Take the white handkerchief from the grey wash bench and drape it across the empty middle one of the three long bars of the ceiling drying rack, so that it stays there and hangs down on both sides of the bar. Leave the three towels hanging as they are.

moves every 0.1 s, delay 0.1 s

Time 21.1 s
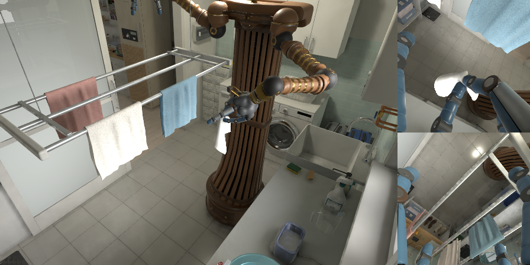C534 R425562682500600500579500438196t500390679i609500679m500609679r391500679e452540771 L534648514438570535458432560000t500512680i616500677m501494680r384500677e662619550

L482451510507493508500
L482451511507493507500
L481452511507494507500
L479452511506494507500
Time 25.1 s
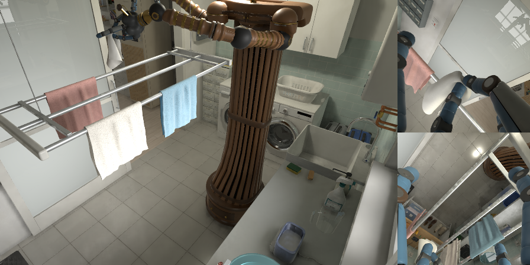C534 R425562682500600500579500438196t500390679i609500679m500609679r391500679e452540771 L394578600413540528467409526000t500512681i616500677m501494680r384500677e558577578

L503498502
L504498502
hold
hold
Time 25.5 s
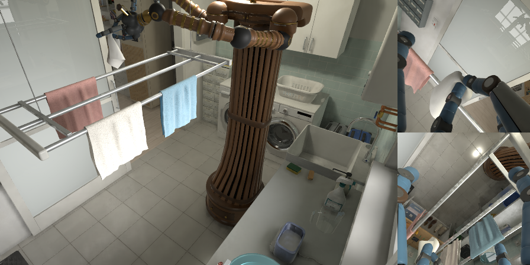C534 R424562683500600500579500438196t500390679i609500679m500609679r391500679e452540771 L394578601413540528467409526000t500512681i616500677m501494680r384500677e558577578

hold
hold
hold
L503499502
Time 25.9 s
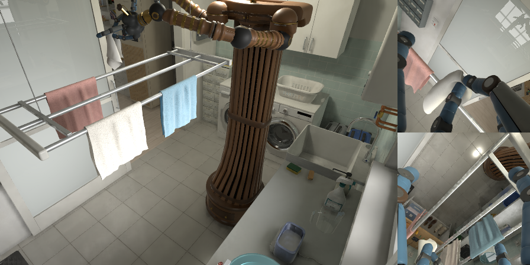C534 R425562682500600500579500438196t500390679i609500679m500609679r391500679e452540771 L394578600413540528467409526000t500512681i616500677m501494680r384500677e558577578

hold
hold
hold
hold
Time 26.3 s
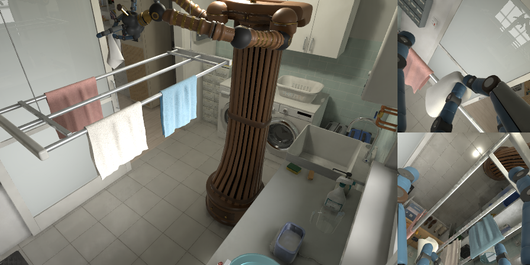C534 R424562683500600500579500438196t500390679i609500679m500609679r391500679e452540771 L394578601413540528467409526000t500512681i616500677m501494680r384500677e558577578

hold
hold
hold
L503505501
